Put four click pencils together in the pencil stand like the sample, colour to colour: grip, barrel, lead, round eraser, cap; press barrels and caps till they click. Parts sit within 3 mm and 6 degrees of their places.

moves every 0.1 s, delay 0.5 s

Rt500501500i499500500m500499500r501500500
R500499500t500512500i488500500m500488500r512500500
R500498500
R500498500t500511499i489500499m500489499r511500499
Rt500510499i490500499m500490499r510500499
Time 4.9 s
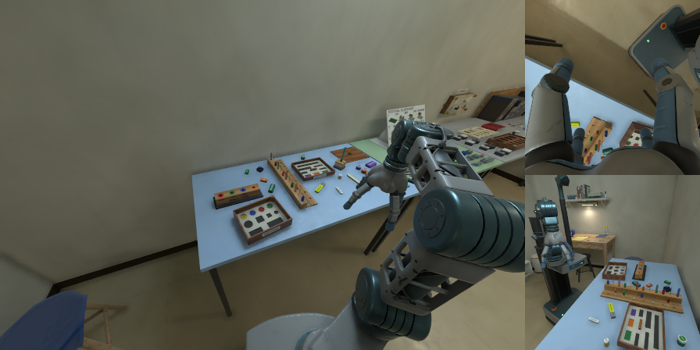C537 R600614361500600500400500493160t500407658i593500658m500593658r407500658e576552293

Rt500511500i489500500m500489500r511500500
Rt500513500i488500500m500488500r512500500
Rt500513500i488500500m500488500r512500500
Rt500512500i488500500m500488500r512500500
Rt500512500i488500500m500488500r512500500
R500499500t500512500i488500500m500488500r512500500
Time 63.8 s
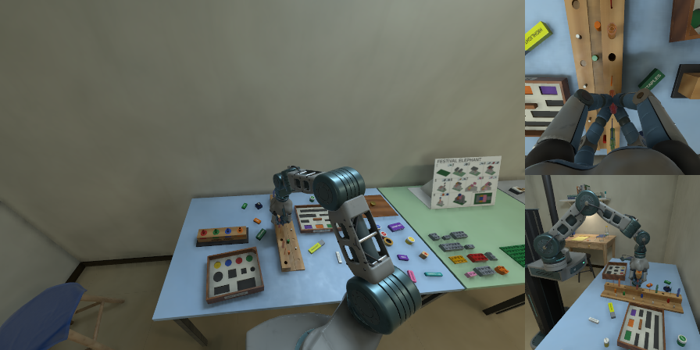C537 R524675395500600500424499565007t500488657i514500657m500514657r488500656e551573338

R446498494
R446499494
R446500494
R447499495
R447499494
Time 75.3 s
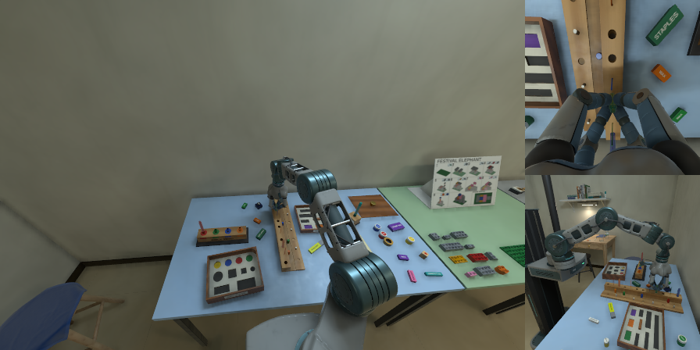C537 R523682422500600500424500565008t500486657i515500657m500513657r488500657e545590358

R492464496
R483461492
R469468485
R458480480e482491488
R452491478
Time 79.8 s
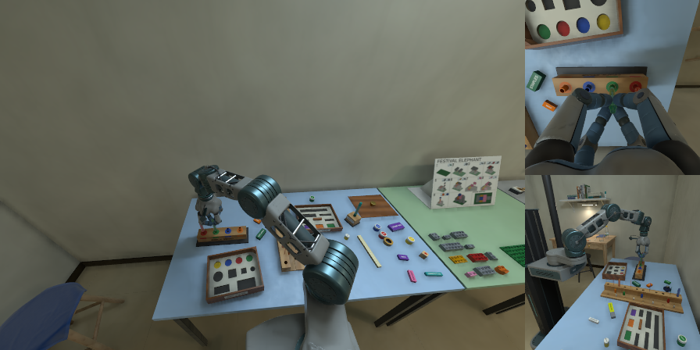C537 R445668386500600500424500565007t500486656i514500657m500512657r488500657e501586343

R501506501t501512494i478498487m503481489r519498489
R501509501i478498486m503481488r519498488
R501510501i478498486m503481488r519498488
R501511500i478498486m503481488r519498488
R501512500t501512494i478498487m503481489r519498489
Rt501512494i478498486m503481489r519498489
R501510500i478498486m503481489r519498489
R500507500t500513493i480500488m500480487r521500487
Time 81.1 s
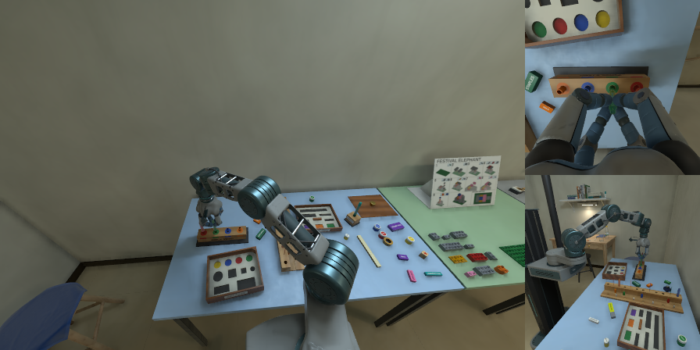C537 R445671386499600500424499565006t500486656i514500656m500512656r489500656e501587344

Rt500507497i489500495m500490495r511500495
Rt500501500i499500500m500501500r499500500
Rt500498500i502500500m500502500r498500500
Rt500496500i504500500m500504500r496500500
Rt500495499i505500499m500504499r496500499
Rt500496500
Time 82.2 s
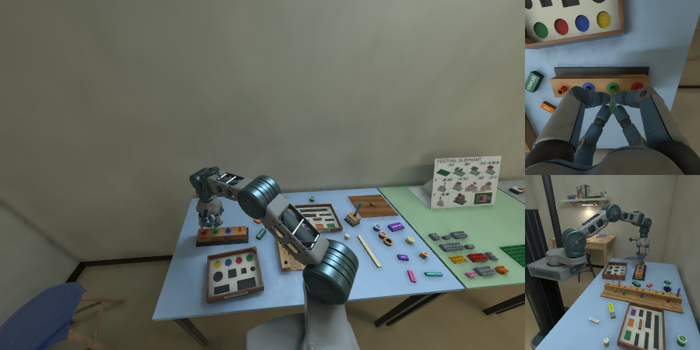C537 R445671386500600500424500565017t500481656i520500656m500517656r484500656e501587343

R516471514r499500500
R528478524e519496508
R537490531
R541501535
R541505536
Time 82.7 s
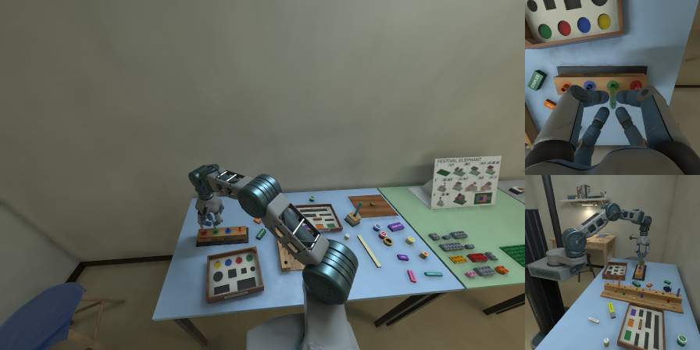C537 R446664386500600500424500565024t500479657i521500657m500521657r479500657e502584343

R541506535
R542506535
R542506536
R541505536
R541506535
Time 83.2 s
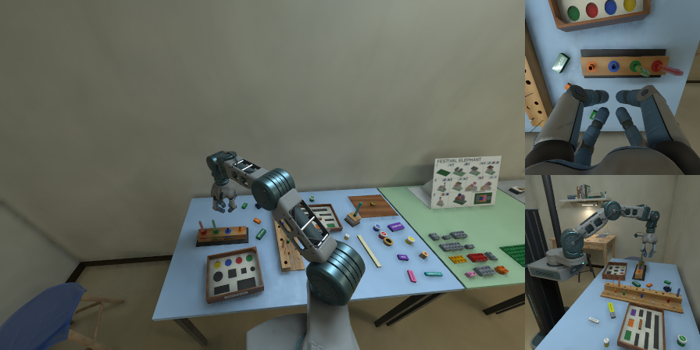C537 R464659402499600500424500565024t500478657i522500657m500522657r478500657e513584349

R541506535
R541506535
R541505535
R538505532
R533505529
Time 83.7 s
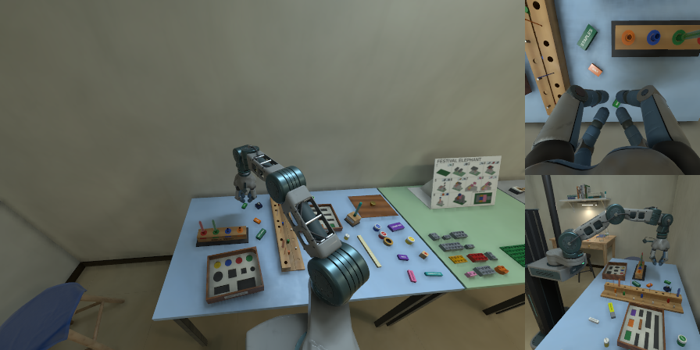C537 R487662421499600500424500565024t500478657i522500657m500522657r478500657e522588359

R528505527
R522504520e489543515
R513503510e489534507
hold
hold
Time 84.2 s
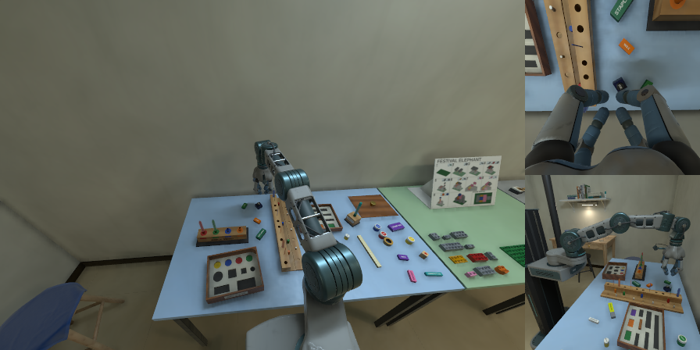C537 R507665438499600500424500565024t500478657i522500657m500522657r478500657e528599369

hold
R500500500500500500500
hold
hold
Re499506500
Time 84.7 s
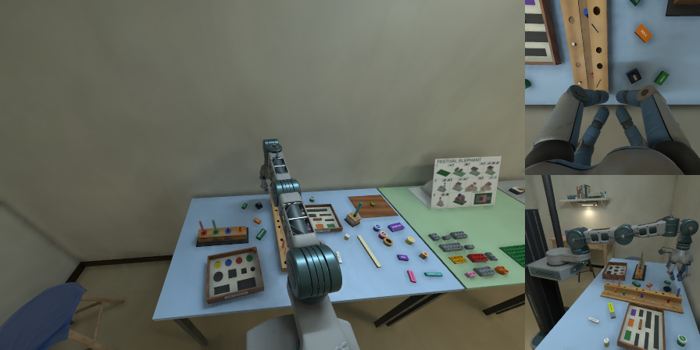C537 R513667444500600500424500565024t500478657i522500657m500522657r478500657e525612373

R501500499
B501500500
R500500498 B502500500
R500500498 B503500500
R500501498e495510499
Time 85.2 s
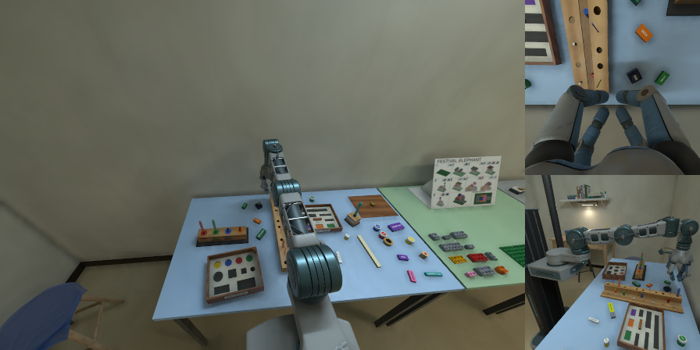C537 R513667444500600500424500565024t500478657i522500657m500522657r478500657e525613373

R500500497e489505497 B503500500
R499500495 B503500500
R499500496 B504500500
R501500496 B504500500
R501499496 B504500500
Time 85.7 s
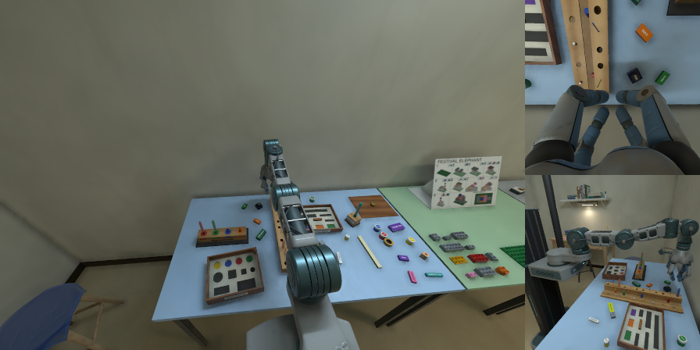C537 R514667443500600500424500565024t500478657i522500657m500522657r478500657e524618373

R500500495 B504500500
R500499495 B505500500
R501500495 B505500500
R501500495 B505500500
R500500494 B505500500
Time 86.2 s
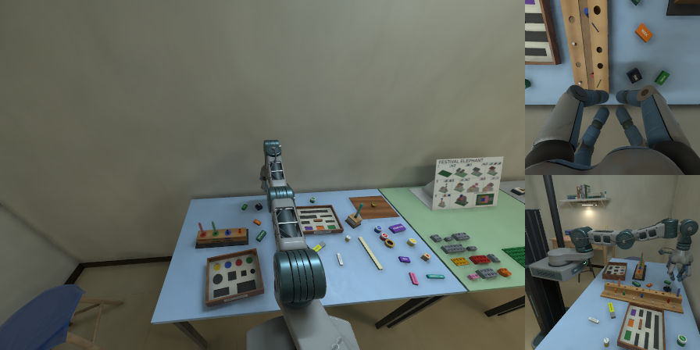C537 R514666441500600500424500565024t500478657i522500657m500522657r478500657e519618371

R500500494 B505500500
R501500494 B506500500
R501500494 B506500500
R500500494 B506500500
R501500494 B506500500
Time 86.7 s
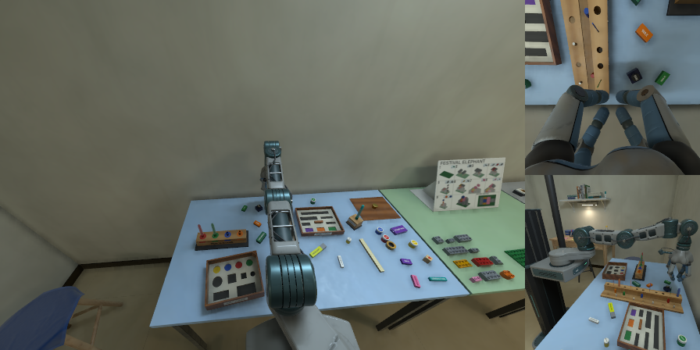C537 R514666438500600500424500565024t500478657i522500657m500522657r478500657e516618368

R501499494 B506500500
R501500494 B505500500
R500500494 B505500500
R500500494 B506500500
R500500495 B506500500
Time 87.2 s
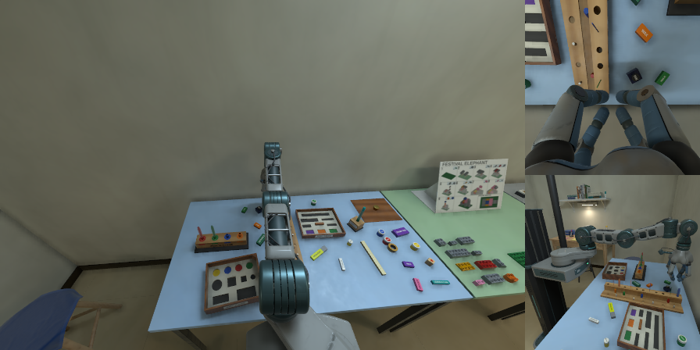C537 R514666435500600500424500565024t500478657i522500657m500522657r478500657e514618365

R501500494 B505500500
R501499494 B505500500
R500500494 B505500500
R500501496 B505500500
R501500495 B505500500
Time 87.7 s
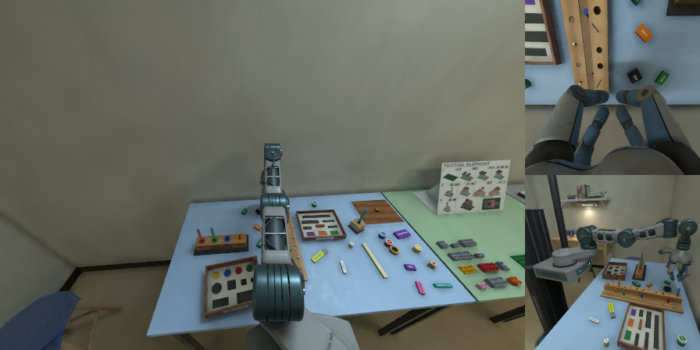C537 R514666432500600500424500565024t500478657i522500657m500522657r478500657e513618361

R501499495 B504500500
R500500496 B504500500
R500500496 B504500500
R500500497 B503500500
R501500497 B502500500
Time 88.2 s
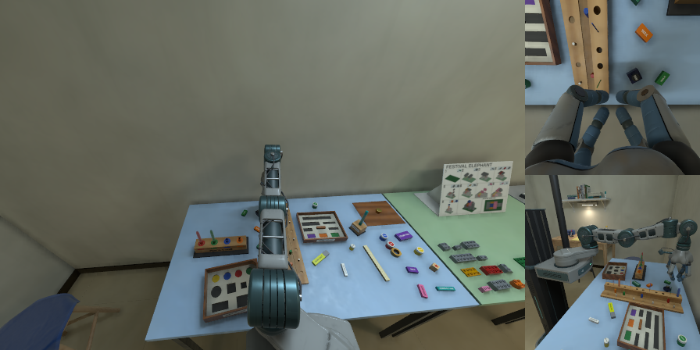C537 R515666429500600500424500565024t500478657i522500657m500522657r478500657e512618359

R500499497 B502500500
R500500498 B502500500
B502500500
R501500499
R500500499 B501500500
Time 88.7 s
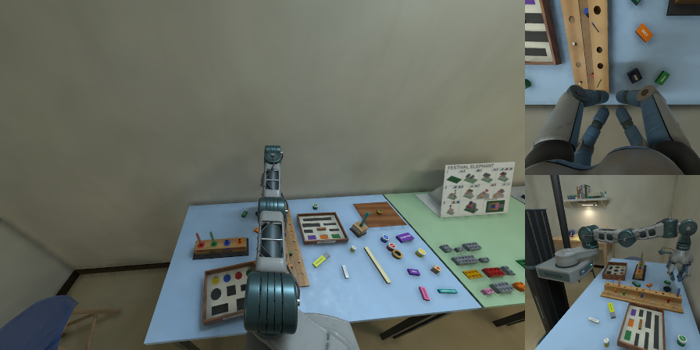C537 R515666427500600500424500565024t500478657i522500657m500522657r478500657e511618357

hold
hold
hold
hold
Re500495499
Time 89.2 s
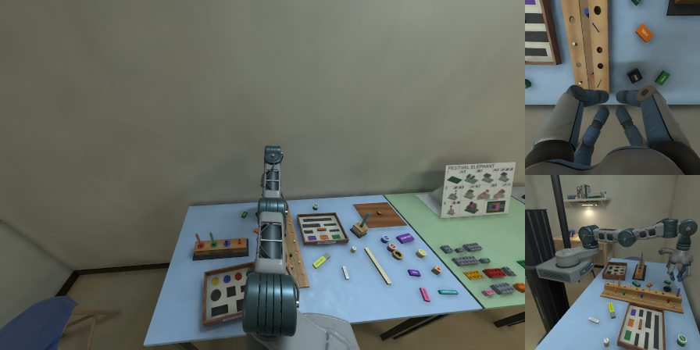C537 R515666426500600500424500565024t500478657i522500657m500522657r478500657e511618356

hold
hold
hold
hold
hold
hold
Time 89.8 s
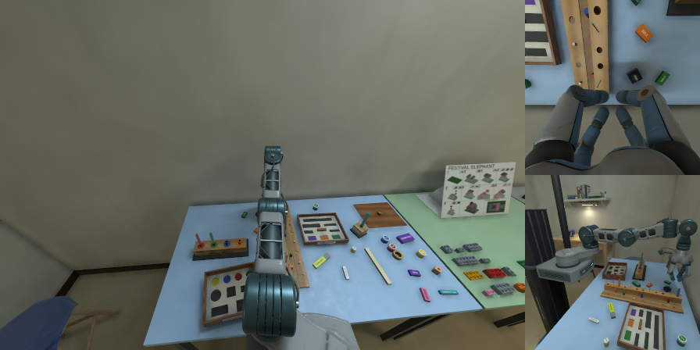C537 R515666426500600500424500565024t500478657i522500657m500522657r478500657e511617356

hold
R500500501
R500499502
R500498504
R500497505
R501497506
R500497506
R500496505
R500496504e502446497
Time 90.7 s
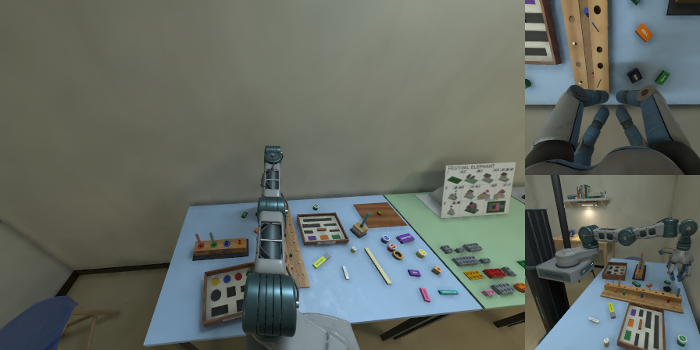C537 R515666427500600500424500565024t500478657i522500657m500522657r478500657e511617357

R501496502e503434495
R501495497e504442495
R501497494e504463494
R501496492e505466494
R502497487e506465492
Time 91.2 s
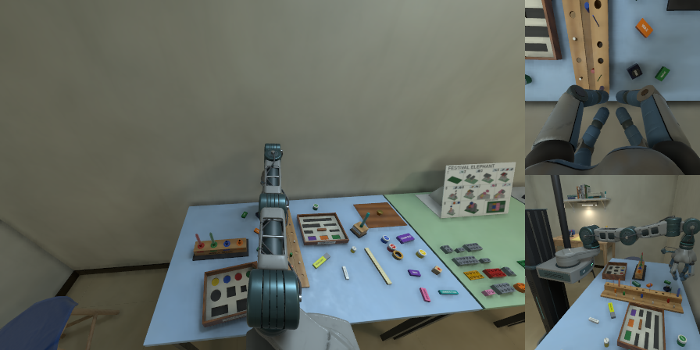C537 R515665430500600500424500565024t500478657i522500657m500522657r478500657e512609359

R503498484e506467489
R502500480e506469487
R502501476e507470485
R504501474e508473484
R505502472e508476484
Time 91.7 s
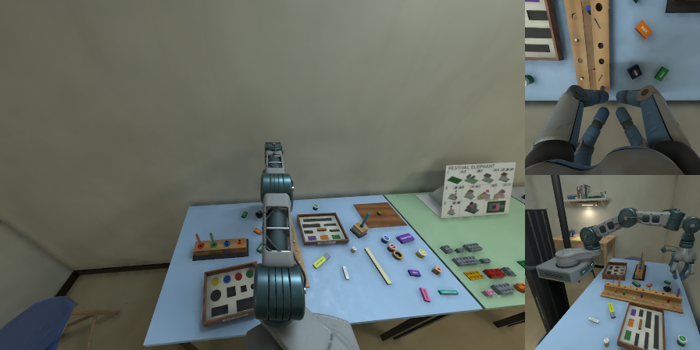C537 R515663428500600500424500565025t500478657i522500657m500522657r478500657e515586356

R505503471e507478483
R504504471e507481484
R504504473e507484484
R505504475e506487485
R504503478e506490487
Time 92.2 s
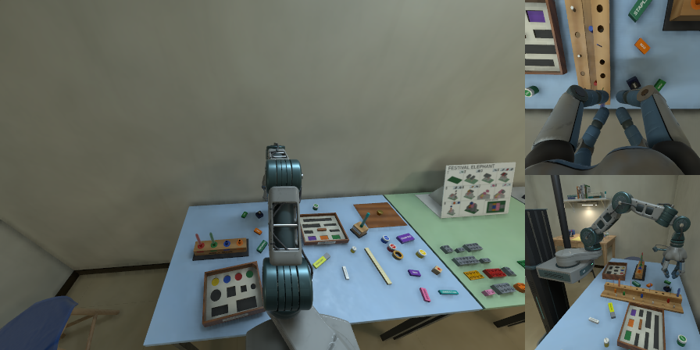C537 R517663416500600501424500565025t500478657i522500657m500522657r478500657e518570347

R503502481e505492490
R503502486e503494492
R502502491e502496495
R501501495
hold
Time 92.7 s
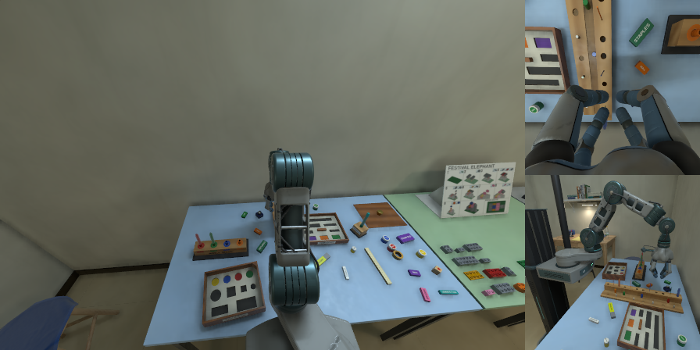C537 R519665402500600501424500565025t500478657i522500657m500522657r478500657e521562339

hold
hold
hold
hold
hold
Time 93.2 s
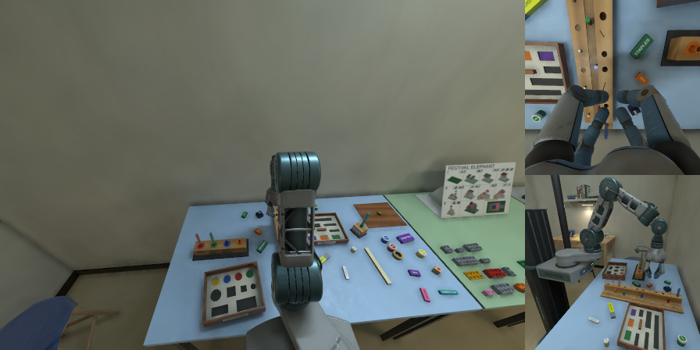C537 R520666396500600500424500565025t500478657i522500657m500522657r478500657e522560336

R499501500
Re505499502
R499501500
Re509499502
R499501499e510498502
R500501497e512498501
R500502496e512498500
R501502494e514498499
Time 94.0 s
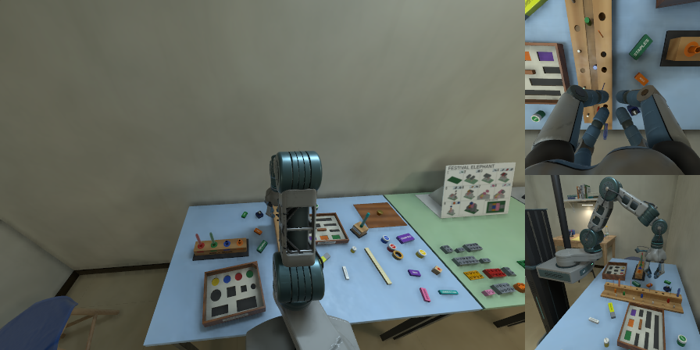C537 R520666396500600500424500565025t500478657i522500657m500522657r478500657e523560337

R502501493e515498498
R503501490e517498496
R503502487e518498495
R503502484e519498493
R504502482e520498491
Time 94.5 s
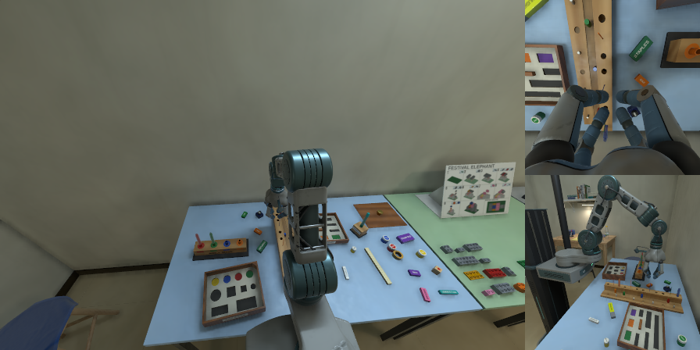C537 R519667395500600500424500565025t500478657i522500657m500522657r478500657e529559337

R505502480e520498489
R506502477e520498487
R506502475e521498485
R506503473e520498484
R506502472e519498483
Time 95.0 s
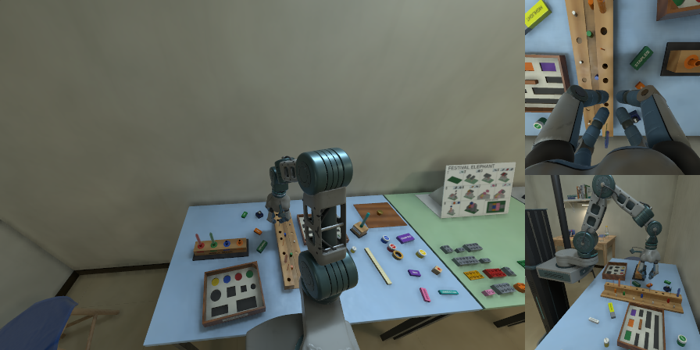C537 R521668388500600500424500565025t500478657i522500657m500522657r478500657e539558334

R506502471e518498482
R506502471e517498482
R505502471e515499482
R505502472e514499482
R504501474e512499483
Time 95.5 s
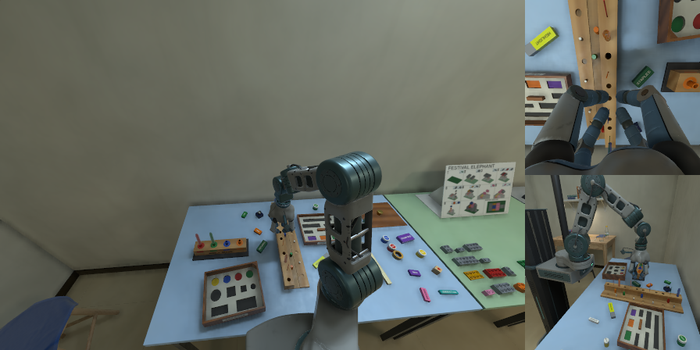C537 R524669374500600500424500565025t500478657i522500657m500522657r478500657e549557325

R504501476e510499485
R503502479e509499486
R503501482e508500488
R502501486
R502500489
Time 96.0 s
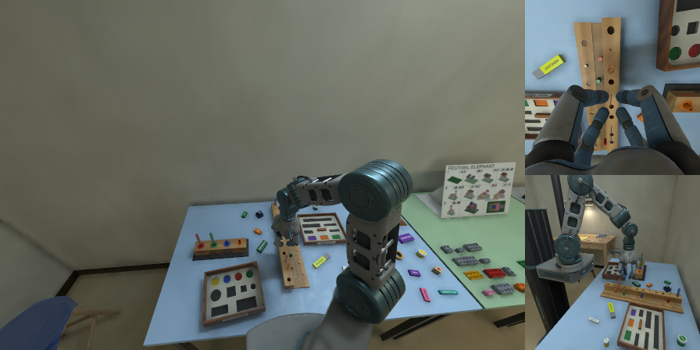C537 R527670359500600501424500565025t500478657i522500657m500522657r478500657e557556315

R501500493
hold
hold
hold
hold
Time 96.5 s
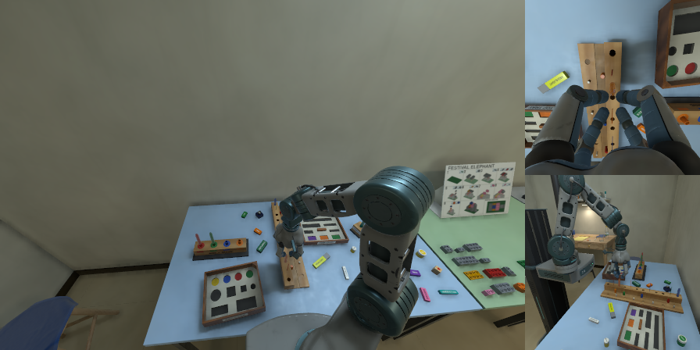C537 R528671350500600500424500565025t500478657i522500657m500522657r478500657e560555310

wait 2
R500508500
R500516500
R500520500
R500520500
R500517499
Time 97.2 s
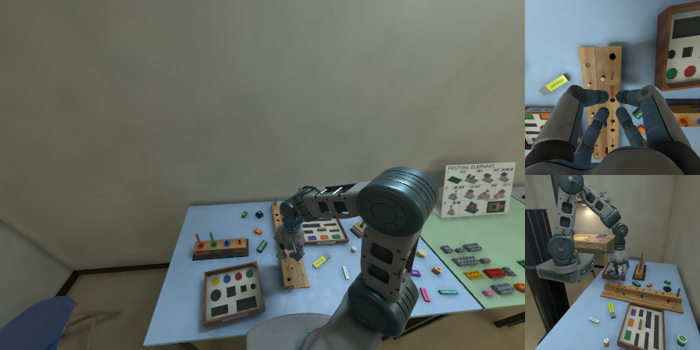C537 R528671350500600500424500565025t500478657i522500657m500522657r478500657e561555309

R500513500
R500507500
hold
hold
hold
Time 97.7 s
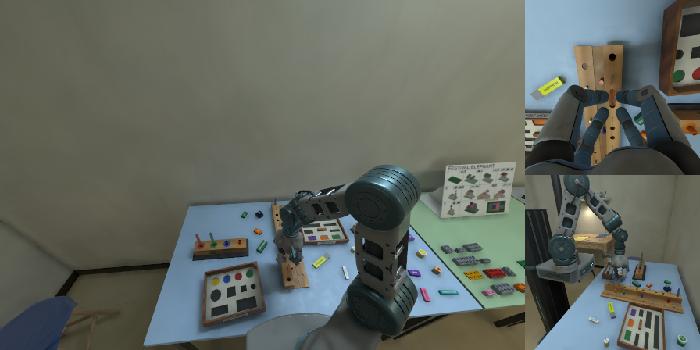C537 R528679350500600500424500565025t500478657i522500657m500522657r478500657e556558315

R500500500t500504500i495500500m500495500r504500500
hold
Rt500505500i495500500r504500500
Rt500505500i495500500m500495500r504500500
Rt500505500i495500500m500495500r504500500
Rt500505500i495500500m500495500r504500500
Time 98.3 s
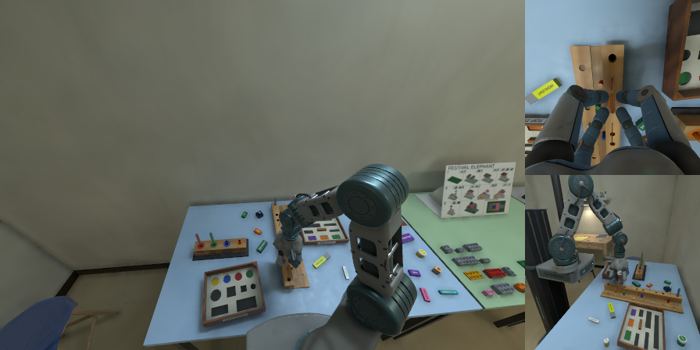C537 R528682350500600500424500565023t500479657i521500657m500521657r479500657e555558316

Rt500501500i497500500m500499500r505500500
Rt500503498i495500497m500495497r504500498
Rt500508495i487500492m500486492r512500493
Rt500514492i479500487m500478487r520500488
Rt500512493i481500489m500481489r518500489
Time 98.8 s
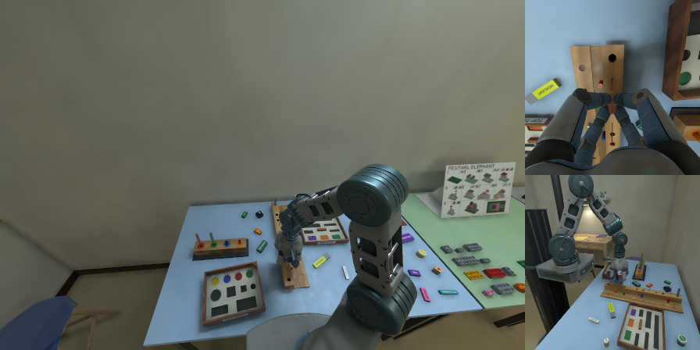C537 R528682350500600500424500565010t500486658i514500658m500515658r484500658e555558316

hold
Rt500511494
hold
hold
R500490500
R499478500
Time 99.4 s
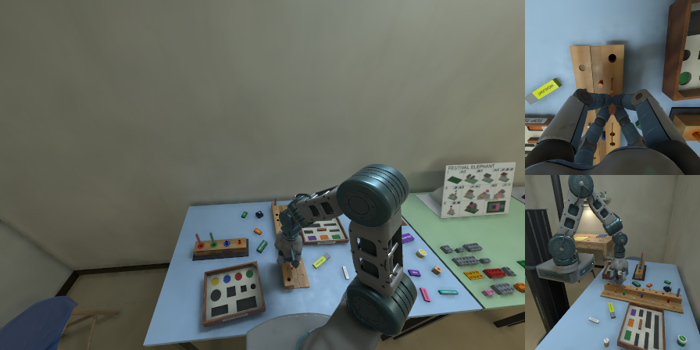C537 R528682350500600500424500565007t500487656i512500657m500513657r486500657e555558316

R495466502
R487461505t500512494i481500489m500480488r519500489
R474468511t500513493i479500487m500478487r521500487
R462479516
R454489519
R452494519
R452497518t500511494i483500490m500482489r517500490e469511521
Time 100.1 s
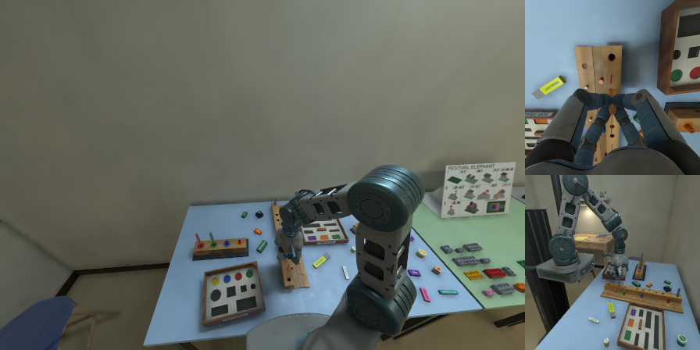C537 R527671350500600500424500565007t500487656i512500657m500513657r486500657e560555310

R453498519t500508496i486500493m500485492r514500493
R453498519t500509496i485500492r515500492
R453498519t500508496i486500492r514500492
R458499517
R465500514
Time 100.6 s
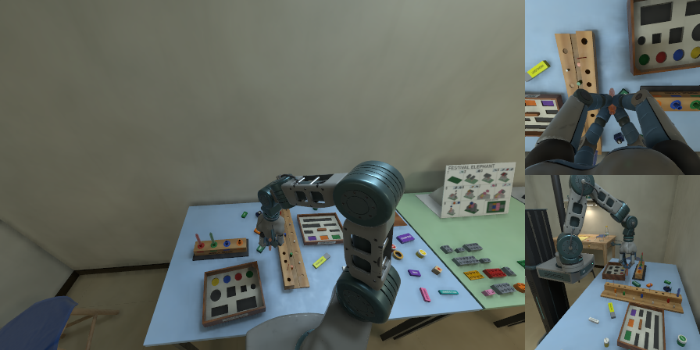C537 R506663359500600500424500565006t500487656i512500657m500513657r487500656e547558318

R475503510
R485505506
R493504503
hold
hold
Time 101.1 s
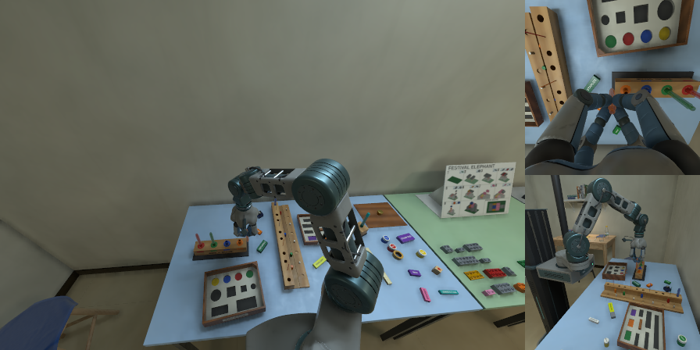C537 R482662368500600499424501565007t500487657i512500657m500513657r487500656e530563328

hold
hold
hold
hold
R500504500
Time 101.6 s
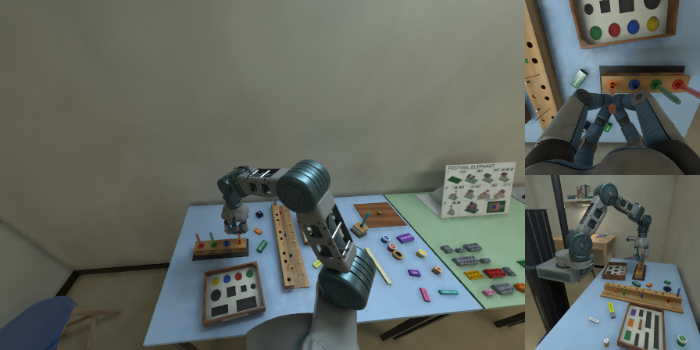C537 R476663371500600500424500565007t500487657i512500657m500513657r487500656e526565330

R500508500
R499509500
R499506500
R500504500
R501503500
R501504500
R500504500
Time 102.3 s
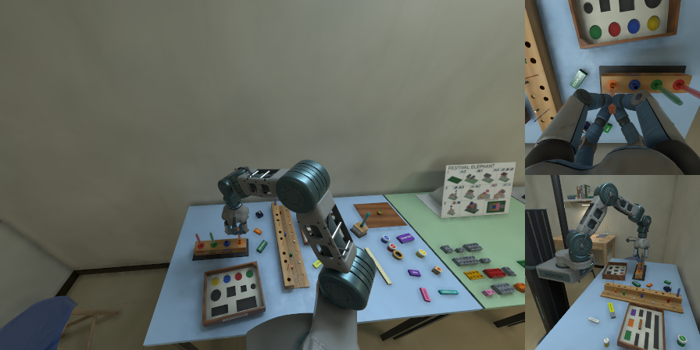C537 R476665371500600500424500565007t500487657i512500657m500513657r487500656e525566331

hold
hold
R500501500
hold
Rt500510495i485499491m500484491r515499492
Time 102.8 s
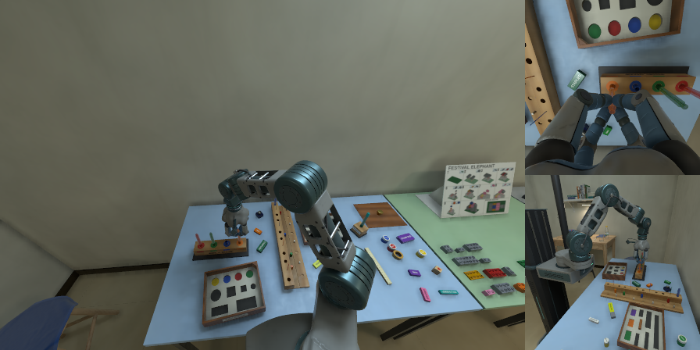C537 R476668371500600500424500565007t500487657i512500657m500513657r487500656e525567331

R500503500t500509496i486499492m500485492r514499493
R501506499
R501509499t500510495i485499491m500484491r515499492
R501510500t500511494i483499490m500482490r517499490
R500509500t500513493i481499488m500480488r519499488
R500509500t500513493i480499488m500479487r520499488
R501510499i480499488r520499488
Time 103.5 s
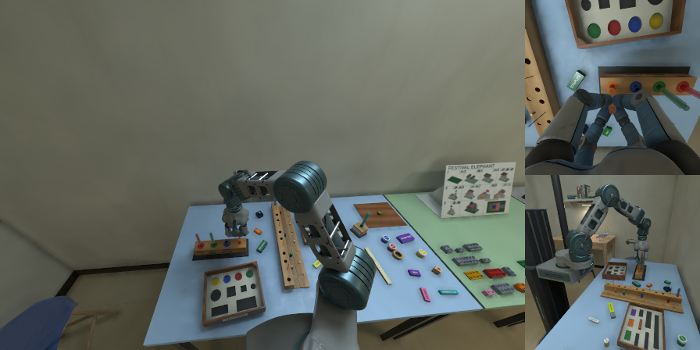C537 R476669371500600500424500565007t500487657i512500657m500513657r486500656e524567332

R501509500
R501504500
R501500500
R501500500
hold
